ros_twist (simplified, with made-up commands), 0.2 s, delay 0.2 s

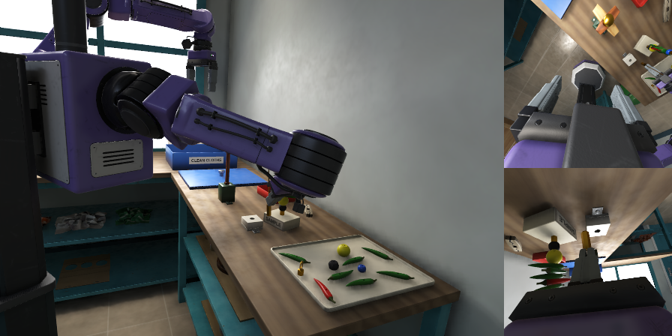R 507 -243 111, 29 65 -70, -91 40 -1, 2. L 522 92 444, 0 0 -100, 0 -100 0, 94. Base. Camera -279 -709 426, 80 56 -23, 58 -81 6

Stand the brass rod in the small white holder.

right_twist: {linear: {x: -0.005, y: 0.029, z: -0.015}, angular: {x: 0.00, y: -0.01, z: -0.01}}
right_gripper: {position: 0.000}
left_twist: {linear: {x: 0.000, y: 0.000, z: 0.000}, angular: {x: 0.00, y: 0.00, z: 0.00}}
left_gripper: {position: 0.094}
cmd_vel: {linear: {x: 0.000, y: 0.000}, angular: {z: 0.00}}
